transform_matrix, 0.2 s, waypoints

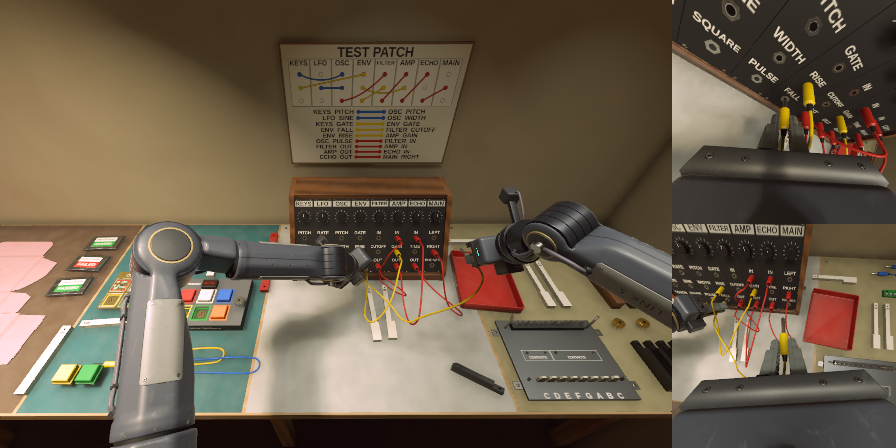R 485 -298 260, 52 9 -85, 18 -98 0, 12. L 602 -72 74, 53 -37 -77, 33 -74 58, 12. Base. Head 0 42. Camera 57 -2 745, 74 0 -67, 0 -100 0
right matrix: 0.834 0.175 0.524 0.485 0.149 -0.985 0.092 -0.298 0.532 0.002 -0.847 0.260; gripper: 0.012
left matrix: 0.782 0.331 0.528 0.602 0.561 -0.742 -0.367 -0.072 0.271 0.583 -0.766 0.074; gripper: 0.012
base: 0.000 0.000 0.000
head: -0.002 0.733

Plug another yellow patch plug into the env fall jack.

right matrix: 0.833 0.175 0.524 0.484 0.150 -0.984 0.092 -0.298 0.532 0.002 -0.847 0.260; gripper: 0.000
left matrix: 0.781 0.330 0.529 0.603 0.561 -0.742 -0.366 -0.072 0.272 0.583 -0.765 0.074; gripper: 0.000
head: -0.004 0.733
